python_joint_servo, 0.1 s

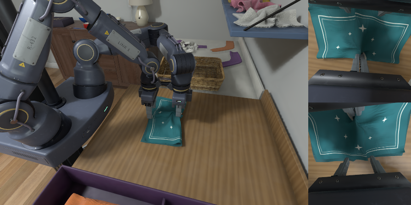R joints -59 58 -27 96 11 44 29, 390 87 39, -1 0 -100, 6 -100 0, 60. L joints 25 74 70 90 -83 88 -116, 507 93 44, 0 0 -100, -6 100 0, 2. Torso joints 464. Base. Camera 566 -424 515, -24 74 -62, 96 27 -4
right.servo_j([-1.033, 1.013, -0.465, 1.667, 0.196, 0.767, 0.511])
right.gripper.move(0.060)
left.servo_j([0.442, 1.286, 1.225, 1.571, -1.446, 1.541, -2.025])
left.gripper.move(0.002)
torso.move(0.464)
base.move(0.000, 0.000, 0.000)

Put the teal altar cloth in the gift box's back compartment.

right.servo_j([-1.023, 1.049, -0.459, 1.660, 0.198, 0.739, 0.511])
left.gripper.move(0.005)
